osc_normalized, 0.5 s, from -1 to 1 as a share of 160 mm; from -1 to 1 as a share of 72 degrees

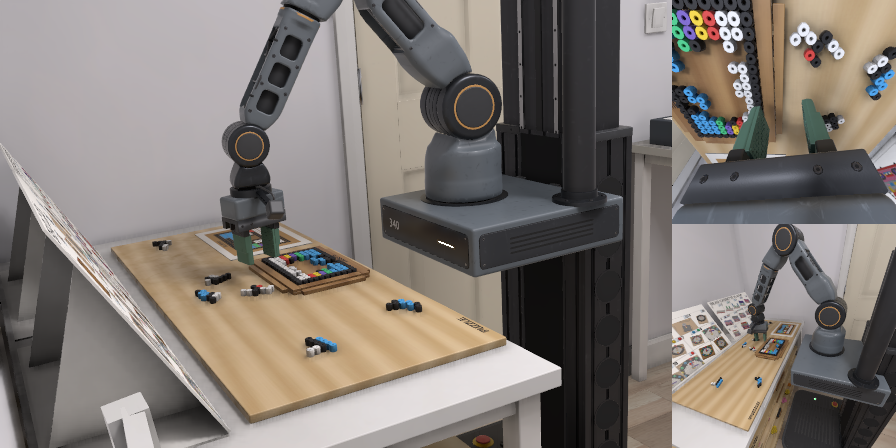R 443 -58 841, -1 0 -100, 98 22 -1, 41. Base. Camera 832 1145 1208, -40 -88 -25, -90 43 -8

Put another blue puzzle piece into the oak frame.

[0.544, 0.244, -0.083, 0.006, -0.004, 0.113, 0.13, 0.000, 0.000, 0.000]
